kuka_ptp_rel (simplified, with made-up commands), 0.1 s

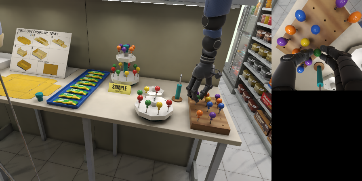R joints -14 108 -53 97 -21 11 -9, 303 -899 48, 1 0 -100, -27 96 0, 19, tips 0 -22 177, 15 19 178, -15 19 179. Torso joints 880. Base. Camera -384 -432 464, 87 -19 -46, -19 -98 5

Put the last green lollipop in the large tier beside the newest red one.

GRIP(3.5)
SET_thumb({thumb_x 0.0, thumb_y 5.4, thumb_z -1.7})
SET_index({index_x 0.0, index_y -3.7, index_z -0.8})
SET_middle({middle_x 0.0, middle_y -2.7, middle_z -1.6})
